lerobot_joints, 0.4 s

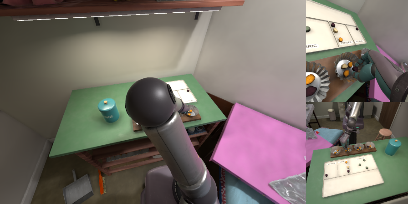R joints -52 32 -56 125 -4 10 53, 476 -43 56, 0 0 -100, 73 -68 0, 8, tips 15 31 125, 15 63 126, 6 44 66, -10 42 59, -22 40 54. Torso joints 647. Base. Camera 21 151 691, 67 -3 -74, -5 -100 0
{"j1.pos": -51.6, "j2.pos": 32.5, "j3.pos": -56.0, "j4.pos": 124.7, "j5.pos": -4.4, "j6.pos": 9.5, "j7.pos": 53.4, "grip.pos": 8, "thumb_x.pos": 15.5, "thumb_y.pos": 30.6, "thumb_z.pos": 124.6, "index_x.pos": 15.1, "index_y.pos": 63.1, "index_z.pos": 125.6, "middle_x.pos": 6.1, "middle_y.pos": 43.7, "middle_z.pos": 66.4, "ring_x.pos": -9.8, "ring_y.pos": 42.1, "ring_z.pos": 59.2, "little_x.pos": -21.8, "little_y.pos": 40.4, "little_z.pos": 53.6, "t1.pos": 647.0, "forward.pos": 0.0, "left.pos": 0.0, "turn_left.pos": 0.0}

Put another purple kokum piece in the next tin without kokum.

{"j1.pos": -49.2, "j2.pos": 35.6, "j3.pos": -52.9, "j4.pos": 124.9, "j5.pos": -3.0, "j6.pos": 6.4, "j7.pos": 54.1, "grip.pos": 0, "thumb_x.pos": 15.9, "thumb_y.pos": 36.1, "thumb_z.pos": 123.4, "index_x.pos": 15.6, "index_y.pos": 56.6, "index_z.pos": 123.9, "middle_x.pos": 6.0, "middle_y.pos": 43.7, "middle_z.pos": 66.2, "ring_x.pos": -9.9, "ring_y.pos": 41.3, "ring_z.pos": 59.8, "little_x.pos": -21.6, "little_y.pos": 40.4, "little_z.pos": 53.5, "t1.pos": 647.1, "forward.pos": 0.1, "left.pos": 0.0, "turn_left.pos": 0.0}
